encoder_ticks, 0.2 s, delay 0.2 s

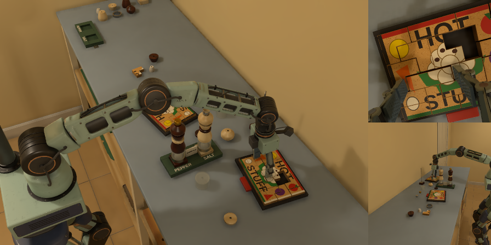R joints 4 68 -26 46 28 64 -17, 726 -160 45, 12 -1 -99, -12 -99 0, 81. Torso joints 388. Base. Camera 97 -806 1135, 30 63 -72, 90 -43 0
2090,2820,1753,2567,2362,2777,1855,81,388,0,0,2048

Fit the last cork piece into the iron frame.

2089,2815,1753,2566,2360,2782,1856,91,388,0,0,2048
